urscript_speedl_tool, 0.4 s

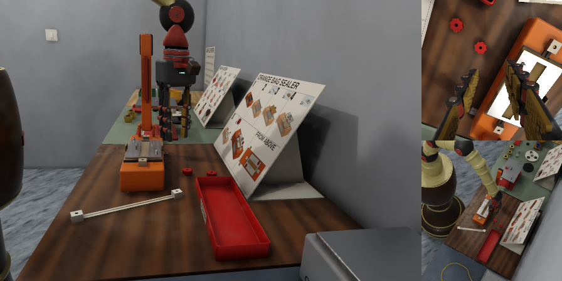R -83 192 737, 0 100 0, -79 0 -62, 42. Base. Camera 312, 1 28 96, 100 -5 0

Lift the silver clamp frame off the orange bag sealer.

speedl(in_tool([-0.119, 0.126, -0.032, 0.00, 0.02, 1.01]), a=5)
rq_move(144)
set_base([0.000, 0.000, 0.000])
